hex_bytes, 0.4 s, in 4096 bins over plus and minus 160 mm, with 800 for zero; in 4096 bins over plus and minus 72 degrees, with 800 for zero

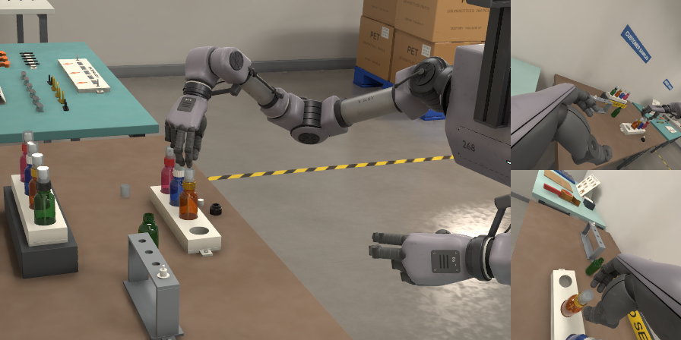R -112 615 1715, -1 100 -1, -32 -1 -95, 34, tips 15 22 124, 23 71 125, 5 71 125, -11 40 66, -27 38 59. L 259 536 1156, -25 34 91, 96 0 27, 63, tips 15 -8 124, 24 -85 125, 5 -85 125, -11 -41 66, -27 -38 59. Base. Camera 787, 2 35 94, 100 -5 0

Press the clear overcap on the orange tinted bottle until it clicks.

7E2763889808804800A68800800800800800800800800800800800800800800800800800800800800800581800800800800800800800800800800800800800800800800800800
